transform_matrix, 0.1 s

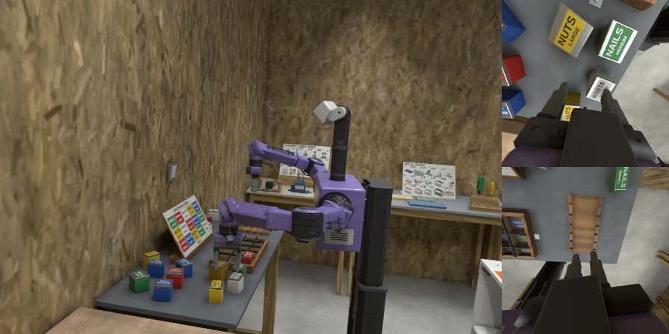R 420 -415 221, 0 0 -100, 12 -99 0, 20. L 443 300 87, 0 -1 -100, -100 -1 0, 65. Base. Camera 246 1720 682, 9 -98 -16, -99 -10 5
right matrix: 0.992 0.122 0.001 0.420 0.122 -0.992 -0.001 -0.415 0.001 0.001 -1.000 0.221; gripper: 0.020
left matrix: 0.013 -1.000 -0.002 0.443 -1.000 -0.013 -0.005 0.300 0.005 0.002 -1.000 0.087; gripper: 0.065
base: 0.000 0.000 0.000

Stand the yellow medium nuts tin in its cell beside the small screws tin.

right matrix: 0.992 0.122 0.001 0.420 0.122 -0.992 -0.002 -0.415 0.001 0.002 -1.000 0.221
left matrix: 0.066 -0.998 -0.007 0.462 -0.998 -0.066 0.002 0.368 -0.002 0.007 -1.000 0.084
